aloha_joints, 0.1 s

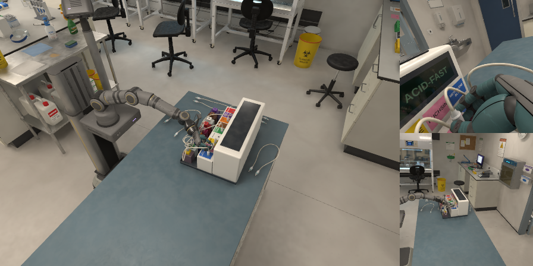R joints -15 63 -13 46 113 -27 -17, 803 35 1001, 87 25 -43, 27 -96 -2, 7, tips 13 29 104, 21 49 105, 5 49 104. Torso joints 526. Base. Camera 1163 -720 1977, -34 60 -72, 87 49 -1
[-0.253, 1.103, -0.229, 0.794, 1.980, -0.473, -0.294, 0.09, 0.013, 0.029, 0.104, 0.021, 0.049, 0.105, 0.005, 0.049, 0.104, 0.526, 0.000, 0.000, 0.000]

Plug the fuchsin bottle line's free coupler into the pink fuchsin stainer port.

[-0.252, 1.105, -0.228, 0.791, 1.981, -0.473, -0.295, 0.00, 0.014, 0.044, 0.098, 0.019, 0.041, 0.102, 0.005, 0.043, 0.102, 0.526, 0.000, 0.000, 0.000]
